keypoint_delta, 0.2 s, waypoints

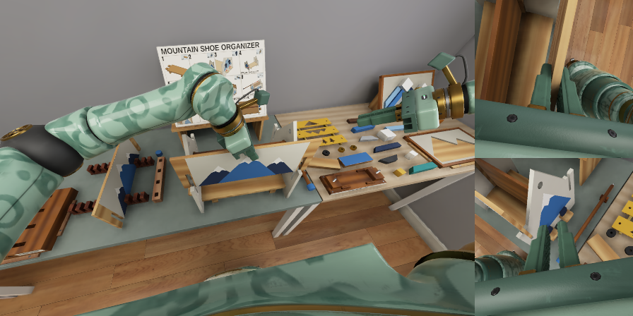R 338 268 343, -63 65 42, 56 0 83, 12. L 42 330 277, 46 89 8, 18 -1 -98, 9. Base. Camera 629, 0 78 62, 100 0 0

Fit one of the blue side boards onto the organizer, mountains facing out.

R500500500 L500525500499501507502501490 B500500500
